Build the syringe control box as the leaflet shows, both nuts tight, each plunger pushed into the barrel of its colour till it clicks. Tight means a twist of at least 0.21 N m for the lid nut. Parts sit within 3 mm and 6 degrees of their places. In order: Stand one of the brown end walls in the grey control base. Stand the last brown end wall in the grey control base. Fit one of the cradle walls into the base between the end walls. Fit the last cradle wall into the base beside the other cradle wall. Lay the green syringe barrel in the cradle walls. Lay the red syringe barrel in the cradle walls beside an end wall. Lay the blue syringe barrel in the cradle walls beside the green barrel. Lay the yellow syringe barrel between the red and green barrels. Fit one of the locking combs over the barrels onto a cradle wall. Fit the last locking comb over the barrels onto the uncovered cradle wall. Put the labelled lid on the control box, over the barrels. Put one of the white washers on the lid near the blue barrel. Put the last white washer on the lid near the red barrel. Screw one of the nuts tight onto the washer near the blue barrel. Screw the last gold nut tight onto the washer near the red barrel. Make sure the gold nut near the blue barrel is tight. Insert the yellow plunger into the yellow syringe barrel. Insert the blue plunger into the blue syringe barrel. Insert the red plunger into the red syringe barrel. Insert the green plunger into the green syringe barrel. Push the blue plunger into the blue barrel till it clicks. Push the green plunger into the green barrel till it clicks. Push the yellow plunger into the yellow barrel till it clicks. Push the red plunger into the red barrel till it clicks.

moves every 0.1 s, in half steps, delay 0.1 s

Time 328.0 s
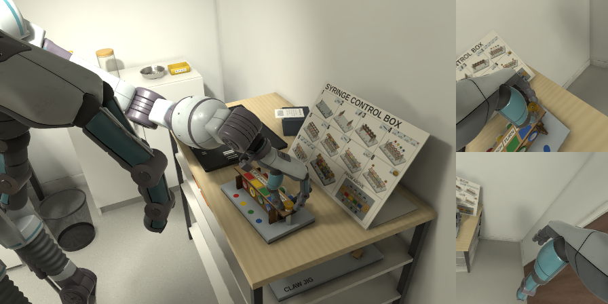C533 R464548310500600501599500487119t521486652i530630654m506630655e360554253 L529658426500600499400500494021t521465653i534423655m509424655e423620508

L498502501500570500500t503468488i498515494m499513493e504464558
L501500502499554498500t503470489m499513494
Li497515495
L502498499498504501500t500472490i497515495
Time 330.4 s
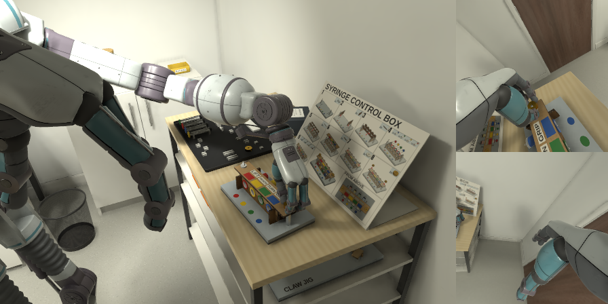C533 R464548310500600500599500487119t521486652i530630654m506630655e360554253 L529658427500600500461500592014t524459653i534423654m508426653e432603519

hold
hold
L500500500502536499500
L500500500502570499500t495473489
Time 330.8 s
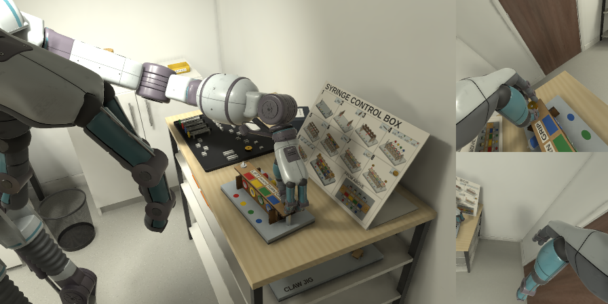C533 R464548310500600500599500487119t521486652i530630654m506630655e360554253 L529658427499600500467500594014t523459652i534423654m508426653e433603517

L500500500500560500500
L499500498
hold
Lt494473490i497517494m501509496
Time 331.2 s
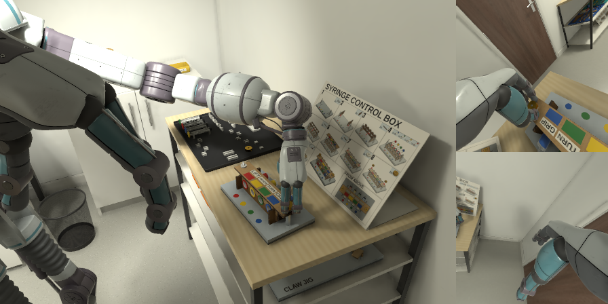C533 R464549310500600501599500487119t521486652i530630654m506630655e360554253 L530658427500600499501501600014t523459652i534423654m508427653e439600510

L498500501501504502500
L500500500503522501500
L500500500502544499500
L500500500502540499500
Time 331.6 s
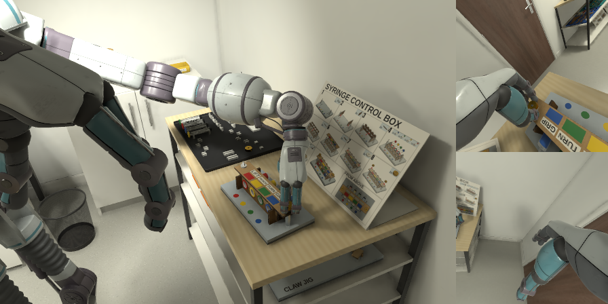C533 R464548310500600500599500487119t521486652i530630654m506630655e360554253 L529658427499600500507500600014t523459653i535422654m508427654e440599508

Lt493473489i496518494
hold
L498500501500504500500
hold
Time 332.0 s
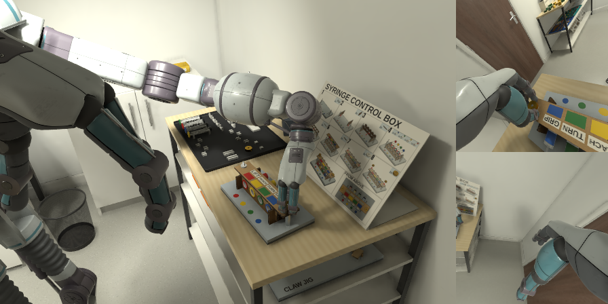C533 R464549310500600501599500487119t521486652i530630654m506630655e360554253 L530658426499600500523500597015t523459653i534422655m508427653e443597503

L498500501
Lt498473490i496521493m500510496e503492503
Lt506480494i497518494m500507497
Lt503492498i499507498m500503499
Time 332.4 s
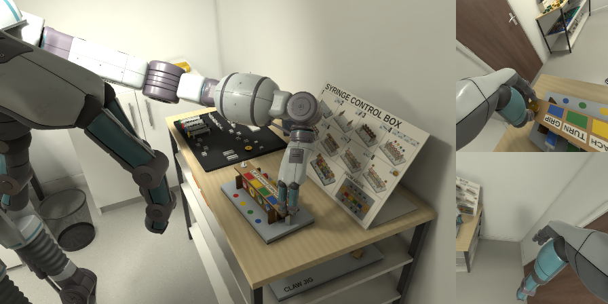C533 R464549310500600501599500487119t521486652i530630654m506630655e360554253 L530658426499600500524500597009t511456650i534423655m509429653e443596502

Lt501500500i500499500m500499500
Lt501501500
Li499499500m500499500
Lt500501500
Lt500502500i500499500m500498500
